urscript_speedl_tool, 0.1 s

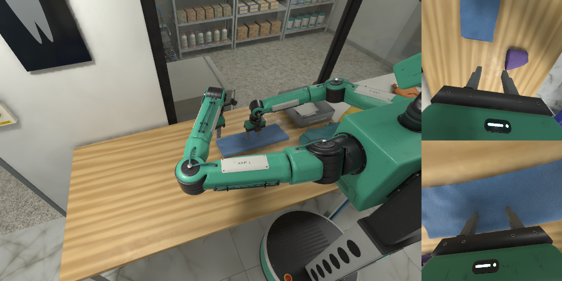R 224 948 886, 1 100 0, 95 -1 32, 63. L 9 759 741, 1 100 -1, 30 -1 -95, 46. Base. Camera 990, -2 74 67, 100 2 0

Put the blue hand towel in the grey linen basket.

speedl(in_tool([-0.003, -0.004, 0.024, 0.00, 0.00, 0.00]), a=5) # right
rq_move(110) # right
speedl(in_tool([0.000, 0.000, 0.000, 0.00, 0.00, 0.00]), a=5) # left
rq_move(147) # left
set_base([0.000, 0.000, 0.00])
